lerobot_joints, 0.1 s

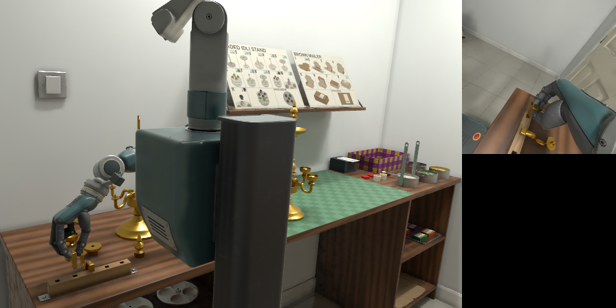R joints 91 19 -106 107 108 -36 -10, 356 164 97, -25 6 -97, 1 100 6, 7, tips 16 36 123, 23 59 124, 7 58 124, -10 42 56, -22 41 51. Torso joints 679. Base. Camera -524 414 534, 75 -63 -21, -63 -77 5
{"j1.pos": 91.1, "j2.pos": 19.2, "j3.pos": -105.8, "j4.pos": 107.4, "j5.pos": 107.6, "j6.pos": -35.7, "j7.pos": -9.6, "grip.pos": 8, "thumb_x.pos": 15.5, "thumb_y.pos": 36.4, "thumb_z.pos": 123.3, "index_x.pos": 22.8, "index_y.pos": 59.3, "index_z.pos": 124.4, "middle_x.pos": 6.6, "middle_y.pos": 58.1, "middle_z.pos": 124.3, "ring_x.pos": -10.4, "ring_y.pos": 41.9, "ring_z.pos": 56.2, "little_x.pos": -21.9, "little_y.pos": 41.4, "little_z.pos": 51.3, "t1.pos": 679.5, "forward.pos": 0.0, "left.pos": 0.0, "turn_left.pos": 0.0}

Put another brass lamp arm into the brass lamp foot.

{"j1.pos": 93.6, "j2.pos": 20.1, "j3.pos": -106.3, "j4.pos": 109.0, "j5.pos": 107.7, "j6.pos": -35.3, "j7.pos": -7.5, "grip.pos": 0, "thumb_x.pos": 17.6, "thumb_y.pos": 53.2, "thumb_z.pos": 117.1, "index_x.pos": 21.5, "index_y.pos": 50.4, "index_z.pos": 121.3, "middle_x.pos": 6.0, "middle_y.pos": 50.8, "middle_z.pos": 120.9, "ring_x.pos": -10.7, "ring_y.pos": 42.2, "ring_z.pos": 55.9, "little_x.pos": -21.3, "little_y.pos": 41.0, "little_z.pos": 52.0, "t1.pos": 678.0, "forward.pos": 0.0, "left.pos": -0.2, "turn_left.pos": 0.0}
